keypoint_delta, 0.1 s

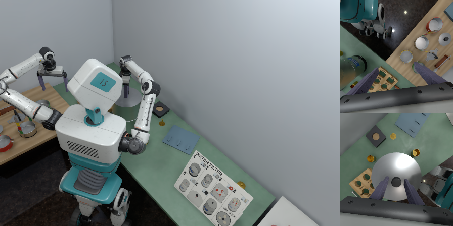R -150 1237 1349, 1 100 0, -4 0 -100, 55. L -579 1180 1268, 0 100 0, -100 0 -5, 128. Base. Camera 1586, 8 72 69, 99 -11 0

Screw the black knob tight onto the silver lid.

R499481499501501500500501500 L500500500
